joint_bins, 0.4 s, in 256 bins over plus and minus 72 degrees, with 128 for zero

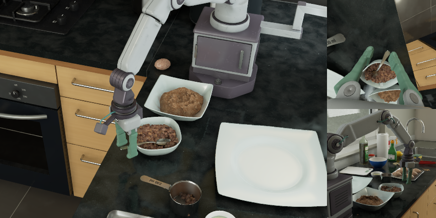R joints 21 67 68 3 45 -162, 493 -177 75, 1 4 -100, -65 -76 -3, 40. Camera 1384 156 986, -75 -20 -64, -27 96 2

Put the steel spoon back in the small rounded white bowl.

128 115 131 128 139 128 102
